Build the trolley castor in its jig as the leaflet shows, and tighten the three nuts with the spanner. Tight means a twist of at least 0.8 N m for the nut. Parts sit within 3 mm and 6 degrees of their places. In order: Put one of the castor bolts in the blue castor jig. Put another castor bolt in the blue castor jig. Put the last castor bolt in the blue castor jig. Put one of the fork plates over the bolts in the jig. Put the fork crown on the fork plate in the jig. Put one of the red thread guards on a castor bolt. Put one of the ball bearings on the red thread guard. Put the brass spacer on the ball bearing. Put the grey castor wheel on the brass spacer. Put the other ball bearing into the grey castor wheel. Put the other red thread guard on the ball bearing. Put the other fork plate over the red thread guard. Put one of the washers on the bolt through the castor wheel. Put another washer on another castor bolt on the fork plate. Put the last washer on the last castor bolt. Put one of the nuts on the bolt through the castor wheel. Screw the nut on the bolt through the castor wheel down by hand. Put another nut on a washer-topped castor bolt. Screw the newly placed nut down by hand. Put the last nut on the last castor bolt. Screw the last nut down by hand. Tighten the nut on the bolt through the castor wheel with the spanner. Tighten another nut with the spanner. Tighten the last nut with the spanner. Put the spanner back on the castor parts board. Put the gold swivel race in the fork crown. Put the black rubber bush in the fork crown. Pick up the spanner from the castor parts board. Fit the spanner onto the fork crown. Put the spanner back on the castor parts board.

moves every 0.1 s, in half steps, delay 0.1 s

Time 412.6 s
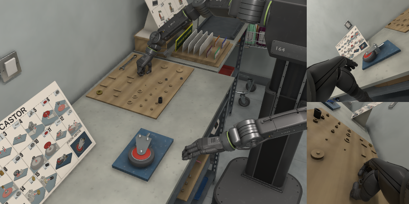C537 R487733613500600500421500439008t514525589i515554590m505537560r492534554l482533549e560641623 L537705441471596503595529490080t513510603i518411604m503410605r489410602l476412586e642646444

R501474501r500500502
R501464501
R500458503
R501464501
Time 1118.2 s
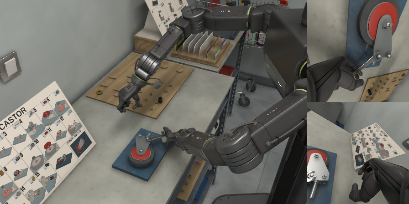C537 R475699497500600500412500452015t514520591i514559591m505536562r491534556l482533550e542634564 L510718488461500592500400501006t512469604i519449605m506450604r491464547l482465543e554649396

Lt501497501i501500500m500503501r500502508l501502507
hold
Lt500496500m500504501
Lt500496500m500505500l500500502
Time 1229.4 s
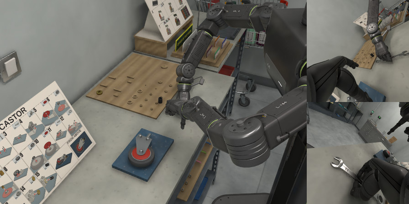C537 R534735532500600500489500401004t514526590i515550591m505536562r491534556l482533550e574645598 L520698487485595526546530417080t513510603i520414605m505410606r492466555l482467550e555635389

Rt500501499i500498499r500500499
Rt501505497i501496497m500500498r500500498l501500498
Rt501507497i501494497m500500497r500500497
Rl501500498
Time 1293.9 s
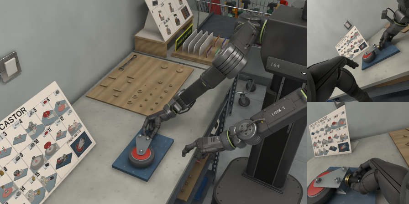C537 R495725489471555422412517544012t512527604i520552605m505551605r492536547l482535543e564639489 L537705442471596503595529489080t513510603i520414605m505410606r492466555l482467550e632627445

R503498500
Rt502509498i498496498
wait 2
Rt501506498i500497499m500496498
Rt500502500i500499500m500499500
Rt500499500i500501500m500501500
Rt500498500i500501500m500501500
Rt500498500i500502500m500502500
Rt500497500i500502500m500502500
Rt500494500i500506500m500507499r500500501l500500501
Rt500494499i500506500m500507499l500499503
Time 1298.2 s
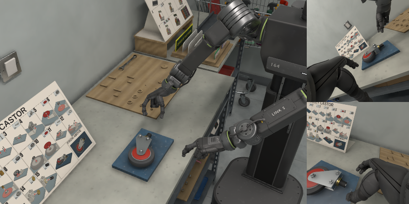C537 R499705498492587451412517544060t512503605i520575605m505576605r492533556l482533550e566604498 L537705442471596503595529489080t513510603i520414605m505410606r492466555l482467550e632627445

hold
hold
Rt500499500i499502501m500495499
Rt500495500i497507500m499479492
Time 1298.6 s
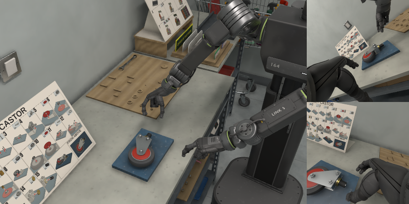C537 R499705498492587452412517544060t512503605i520576605m505576605r492533556l482533550e566604498 L537705442471596503595529489080t513510603i520414605m505410606r492466555l482467550e632627445

Rt501490499i495510499m499467477
Rt500489499i494510498m500470464
Rt500492499i496507499m499483469
Rm501495483
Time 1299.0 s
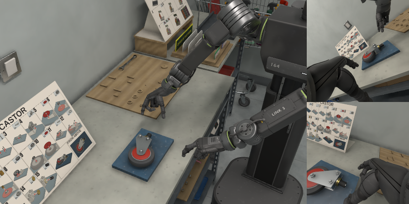C537 R499705498492587452412517544058t513493604i517586605m504542581r492533556l482533550e566604498 L537705442471596503595529489080t513510603i520414605m505410606r492466555l482467550e632627445

Rm501499493
hold
R503498503t500502501i499492502
R500498518503500500500t500507501i499487495e487498509
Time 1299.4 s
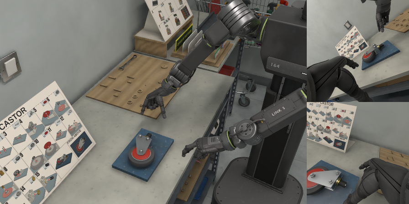C537 R499705498492587451412517544060t512490603i513589604m505537563r492533556l482533550e566604498 L537705442471596503595529489080t513510603i520414605m505410606r492466555l482467550e632627445

R495500539t501510498i500485490e472492519
R487500564507500499500t500511494i500489487e454486535
R482500585509500498500i501491492e443486545
R477500603511500498500i501490496e439490549
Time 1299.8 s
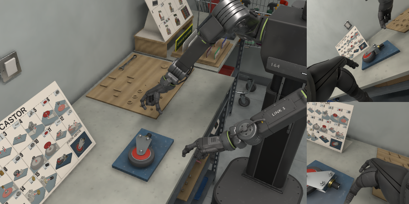C537 R497705506493589454412516545037t512503603i513570593m505537563r492533556l482533550e562603501 L537705442471596503595529489080t513510603i520414605m505410606r492466555l482467550e632627445

R474500616511500498500t501499491i501490499e439496551
R472500623513500499500t500502488i501495500e439500554
R472498626513500499500t501510491i501496500e440504556
R471498627514500498500t501511494i500498500e444506555
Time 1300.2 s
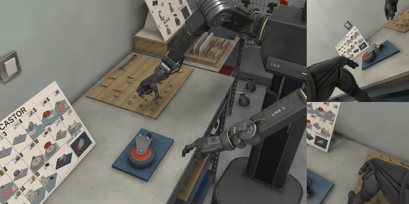C537 R492706526494592460412514546029t513507594i514560592m505537563r492533556l482533550e550601510 L537705442471596503595529489080t513510603i520414605m505410606r492466555l482467550e632627445

R469496626514500498500t501510498e448512553
R470496623514502498500t500504499
R470494623514502498500
R471496621514500498500t500502500
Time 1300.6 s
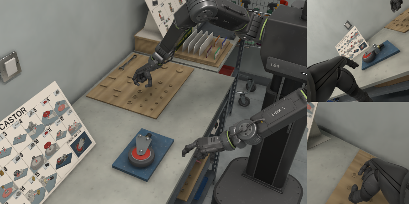C537 R486705549495595468412512547017t514518591i514558592m505537562r492533556l482533550e541602521 L537705442471596503595529489080t513510603i520414605m505410606r492466555l482467550e632627445

R471498621513500499500t500501500i500498500
R471498621513500499500t500504499i501494498m500500498r500501498l500500499
R468496621513502499500t500501500i500499500m501500500r499500500l500500501e463516573
R468496621516502500500t501501500i500502500m500500501e467516577
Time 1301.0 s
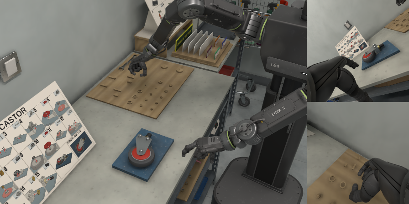C537 R480705570497597475412509547013t514520590i515555591m505537561r492534555l482533549e533604533 L537705442471596503595529489080t513510603i520414605m505410606r492466555l482467550e632627445

R468496624516500500500m500500501r500500501l500500501e469520580
R468498624514500498500t500501500
R468500624513500499500
R468504621513502499500
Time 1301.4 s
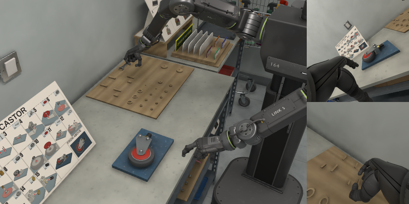C537 R474705592498599483413507548013t514521590i514558591m505537562r492534556l482533551e527607547 L537705442471596503595529489080t513510603i520414605m505410606r492466555l482467550e632627445

R470512620514500501500
R476524618516500500500
R480538616516500500500e485564580
R481548615514502501500
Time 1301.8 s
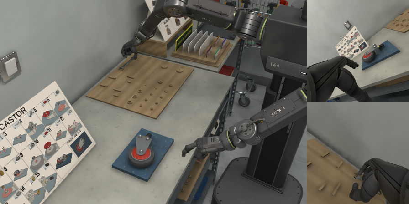C537 R468709614500600491413504548013t514521590i514558591m505537562r492534556l482533551e523615561 L537705442471596503595529489080t513510603i520414605m505410606r492466555l482467550e632627445

R483554611513502499500
R485550601511500501500
R487542588e513562582
R491532569505500503500e515550572
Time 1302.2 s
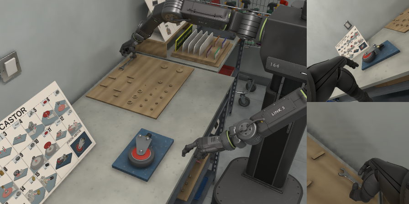C537 R465718633501600499413502549013t514521590i514558591m505537562r492534556l482533551e522628576 L537705442471596503595529489080t513510603i520414605m505410606r492466555l482467550e632627445

R494522551
R495512528
R498504513
hold
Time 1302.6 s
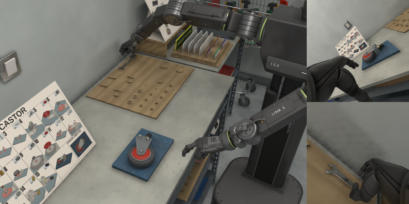C537 R464722642501600500413500549013t514521590i514558591m505537562r492534556l482533551e524635586 L537705442471596503595529489080t513510603i520414605m505410606r492466555l482467550e632627445

hold
hold
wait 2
R506498498
hold
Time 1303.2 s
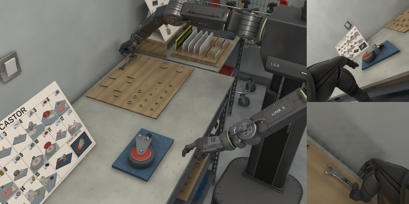C537 R463722642500600500413500549013t514521590i514558591m505537562r492534556l482533551e524636587 L537705442471596503595529489080t513510603i520414605m505410606r492466555l482467550e632627445

R506496498
hold
hold
hold
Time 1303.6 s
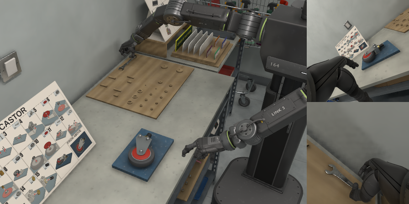C537 R463722642500600500413500549013t514521590i514558591m505537562r492534556l482533551e524635587 L537705442471596503595529489080t513510603i520414605m505410606r492466555l482467550e632627445

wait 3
R504508502500498500500
R505516503500496500500
R504522504500494500500
R504522504500494500500
R503522503
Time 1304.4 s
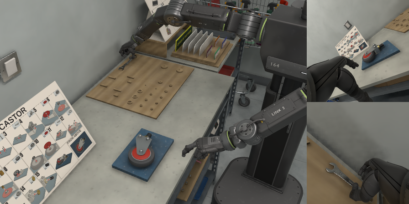C537 R463725642500600500412500547013t514521590i514558591m505537562r492534556l482533551e525637589 L537705442471596503595529489080t513510603i520414605m505410606r492466555l482467550e632627445

R504520502
R504522499499498501500
R504522499
R504520499
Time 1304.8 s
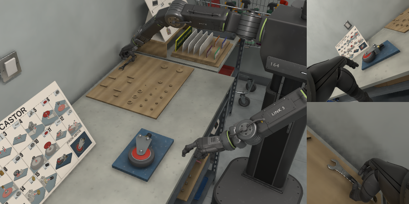C537 R463729643500600500411500545013t514521590i514558591m505537562r492534556l482533551e527640592 L537705442471596503595529489080t513510603i520414605m505410606r492466555l482467550e632627445

R506514500
R504508499
hold
hold
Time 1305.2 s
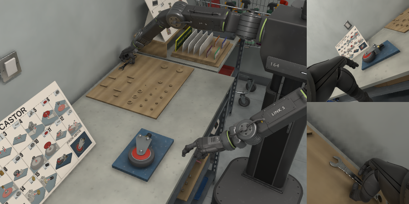C537 R463733643500600500411500545013t514521590i514558591m505537562r492534556l482533551e528642595 L537705442471596503595529489080t513510603i520414605m505410606r492466555l482467550e632627445

hold
Rt500499500i499500501
Rt501502500i500498501
Rt500505500i500496501
hold
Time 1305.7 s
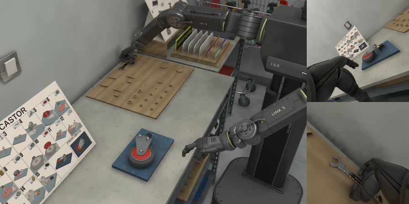C537 R463733643500600500411500545012t514522590i514557591m505537562r492534556l482533551e528643596 L537705442471596503595529489080t513510603i520414605m505410606r492466555l482467550e632627445

Rt500503500i500496500
Ri500496500
Rt500501500i500496501
Rt500502500i500496501
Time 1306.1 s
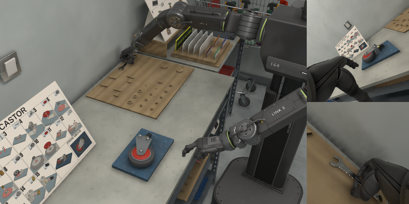C537 R463733642500600500411500545005t514526590i515552591m505536562r492534556l482533551e528643596 L537705442471596503595529489080t513510603i520414605m505410606r492466555l482467550e632627445

Rt500503500i500496501
Rt500499500i500499500
Rt501502498i501497498m500500499r500500499l500500499
Rt501505497i501495497m500500497r500500497l500500498
Rt501507497i501494497l501500498
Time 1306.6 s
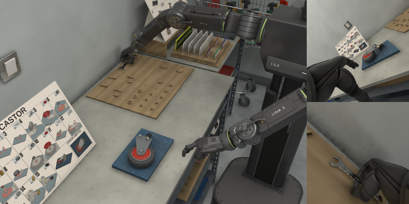C537 R463733642500600500411500545003t515527590i516549591m505537562r492534555l482533550e528643596 L537705442471596503595529489080t513510603i520414605m505410606r492466555l482467550e632627445

Rt501507498i501494498m500500497r500500497l501500498
Rm500500497l501500498
Ri501494498r500500498l500500498
Rm500500497r500500498l500500498
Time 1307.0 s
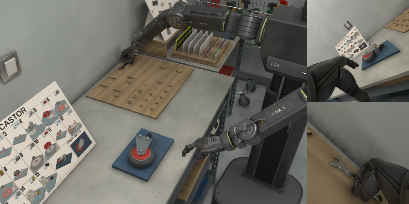C537 R463733642500600500411500545002t515528590i516549591m505537558r492534552l483533547e528643596 L538705442471596503595529489080t513510603i520414605m505410606r492466555l482467550e632627445

Rr500500498l500500498
R506494500e500494503
R506490500m500500498r500500498l500501498
R504486499t500503499i501496498m500501498r500501498
R504482499
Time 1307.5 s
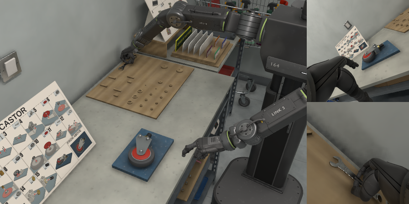C537 R463732643500600500411500545002t515528590i515549591m505537555r492534549l482533545e528642596 L537705442471596503595529489080t513510603i520414605m505410606r492466555l482467550e632627445

R506478498m500500501r499502500l500501500
R506476498t500505498i500495498m500500502r499501501l500500501
R506476498t500506498
R506480500t501507497i501495499
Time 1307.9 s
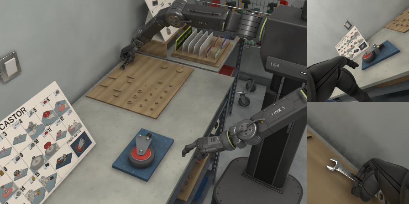C537 R463730642500600500411500545002t514528591i516548590m505537555r491535549l482534544e527640593 L537705442471596503595529489080t513510603i520414605m505410606r492466555l482467550e632627445

Rt501508496i501494498m500500499r500500499l500501499
Rt501509495i501493497r500501499
hold
hold
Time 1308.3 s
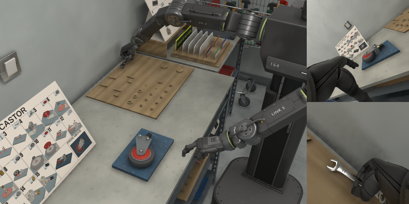C537 R463727642500600500411500545002t514528591i516547591m505537554r491535548l482535544e527638592 L537705442471596503595529489080t513510603i520414605m505410606r492466555l482467550e632627445

R508488491m500501499r500500499l500500499 L514498498500498500500t500495501i500504500m500506499
R511476482 L526496496500494500500t500490501i500510500m500511500
R516462473 L537492494500492500500t500486501m500511500
R522454465500498500500 L547490490500490500500t500488500i500505498m500512500
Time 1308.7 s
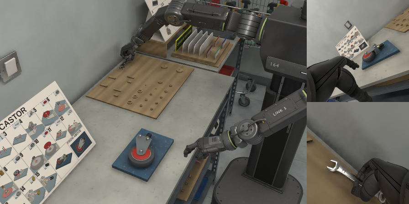C537 R463726641500600500411500545002t514527591i516547591m505538553r491536547l481535543e526637590 L539705442471596502595529490074t513505604i520420607m505416605r492466555l482467550e634627443

R528450454500492500500 L555488489500490500500t500489500i500507499m500512500
R536452444500486500500 L560486490501488501500t500488500i500511500m500512500
R547460432500480500500 L563484490501488501500t500488500i500512500m500512500
R556472421501476499500e497444439 L566484487500486500500t500489500i500512500m500511500
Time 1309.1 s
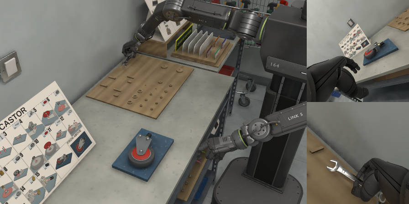C537 R467718634500600500409500541002t514527591i516547591m505538553r491536547l481535543e523627581 L547703440471596500596529497046t513490605i520431605m505431605r492466555l482467550e647631434

R562484413501474499500t502510494i501494498m500500499e498454440 L569486484500486500500t500493499i500504500m500504499
R565494408499474499500e500462439 L572488485500484500500t500501500i500501500m500502500
R568498408499474499500e501470441 L575486485500484500500t500501500i500501500m500501500
R570500407499474499500e502474439 L575484485500484500500t501488497i500508498m500507498r500500499l501500499
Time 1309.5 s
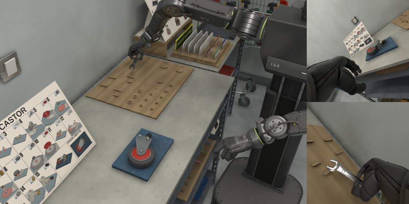C537 R477715619499600501404499528002t514527591i516547591m505538553r491536547l481535543e523618569 L559701437471596498595529505027t513480604i520440605m505440605r492466555l482467550e662636427

R570500407499474499500e504478441 L573484486500486500500t500498500i500502500m500502500r500501501l501500500
R570502407499474499500e505482445 L572486487500486500500t500494499i500503500m500503500r500501500
R565504411499474499500e506486449 L567486489500486500500t499504501i500498501m500498501r500500501
R560506417499476499500e506490455 L562488488501486499500
